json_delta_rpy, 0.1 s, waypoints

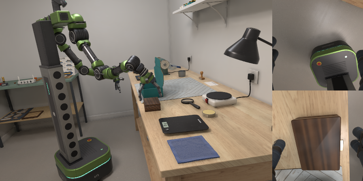R 182 -876 951, 2 -11 -99, -76 64 -8, 112, tips 0 -65 148, 12 65 148, -12 64 148. L 554 22 757, 2 -1 -100, -39 -92 0, 126, tips 0 75 145, 12 -74 147, -12 -74 147. Base. Camera -604 -1694 1323, 61 74 -28, 75 -66 -10

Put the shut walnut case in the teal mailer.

{"right": {"position": {"x": 1.0, "y": -8.2, "z": -47.2}, "rotation": {"roll": 5.9, "pitch": 1.3, "yaw": 0.1}, "grip": 0.71, "thumb": {"thumb_x": 0.0, "thumb_y": 12.8, "thumb_z": 1.1}, "index": {"index_x": 0.0, "index_y": -10.6, "index_z": 1.2}, "middle": {"middle_x": 0.0, "middle_y": -9.8, "middle_z": 1.1}}, "left": {"position": {"x": 0.2, "y": 0.9, "z": -0.2}}, "base": {"forward": 0.3, "left": 0.3, "turn_left": 0.0}}
